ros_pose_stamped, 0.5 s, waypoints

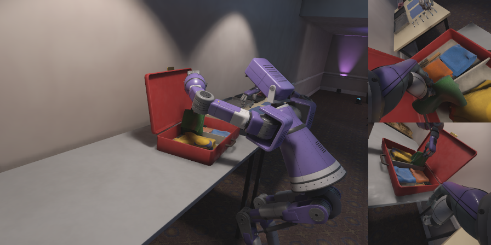R 470 -328 183, 5 7 -100, 57 81 8, 30, tips 15 24 124, 21 69 125, 4 69 125, -12 70 122. L 576 122 179, -7 28 -96, -24 93 29, 2, tips 15 -35 125, 22 -52 126, 4 -50 126, -13 -47 122. Base. Camera -375 1321 604, 62 -72 -31, -74 -67 9
right_pose: {position: {x: 0.4705, y: -0.3278, z: 0.1829}, orientation: {x: 0.302, y: 0.952, z: 0.039, w: 0.013}}
right_gripper: {position: 0.0301}
right_thumb: {thumb_x: 0.0147, thumb_y: 0.0240, thumb_z: 0.1243}
right_index: {index_x: 0.0207, index_y: 0.0690, index_z: 0.1254}
right_middle: {middle_x: 0.0041, middle_y: 0.0692, middle_z: 0.1254}
right_ring: {ring_x: -0.0125, ring_y: 0.0697, ring_z: 0.1218}
left_pose: {position: {x: 0.5760, y: 0.1217, z: 0.1786}, orientation: {x: 0.127, y: -0.981, z: -0.145, w: 0.018}}
left_gripper: {position: 0.0018}
left_thumb: {thumb_x: 0.0154, thumb_y: -0.0346, thumb_z: 0.1246}
left_index: {index_x: 0.0223, index_y: -0.0523, index_z: 0.1263}
left_middle: {middle_x: 0.0041, middle_y: -0.0504, middle_z: 0.1261}
left_ring: {ring_x: -0.0128, ring_y: -0.0469, ring_z: 0.1216}
base: {forward: 0.0000, left: 0.0000, turn_left: 0.000}

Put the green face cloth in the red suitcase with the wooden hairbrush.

right_pose: {position: {x: 0.4705, y: -0.3279, z: 0.1829}, orientation: {x: 0.302, y: 0.952, z: 0.040, w: 0.013}}
right_gripper: {position: 0.0302}
right_thumb: {thumb_x: 0.0149, thumb_y: 0.0244, thumb_z: 0.1250}
right_index: {index_x: 0.0206, index_y: 0.0689, index_z: 0.1259}
right_middle: {middle_x: 0.0042, middle_y: 0.0690, middle_z: 0.1253}
left_pose: {position: {x: 0.6000, y: 0.0187, z: 0.1044}, orientation: {x: 0.125, y: -0.945, z: -0.300, w: 0.037}}
left_gripper: {position: 0.0000}
left_thumb: {thumb_x: 0.0221, thumb_y: -0.0812, thumb_z: 0.0971}
left_index: {index_x: 0.0174, index_y: -0.0213, index_z: 0.1091}
left_middle: {middle_x: 0.0059, middle_y: -0.0350, middle_z: 0.1169}
left_ring: {ring_x: -0.0127, ring_y: -0.0467, ring_z: 0.1214}
base: {forward: 0.0001, left: 0.0001, turn_left: 0.000}
